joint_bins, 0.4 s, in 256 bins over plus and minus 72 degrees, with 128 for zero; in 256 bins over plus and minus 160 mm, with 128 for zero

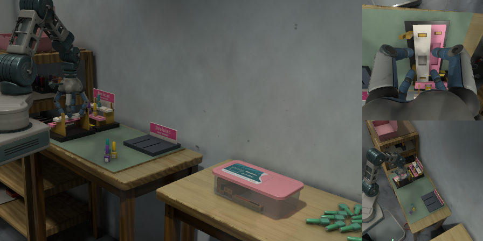R joints -38 29 24 118 0 38 -24, 531 155 124, 0 0 -100, 84 54 0, 66, tips 0 -42 157, 43 0 157, 0 43 157, -43 0 158. Torso joints 585. Camera -843 -1136 635, 85 45 -28, 48 -88 4

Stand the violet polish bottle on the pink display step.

128 128 122 127 128 135 128 107 128 128 128 128 128 128 128 128 128 128 128 128 128
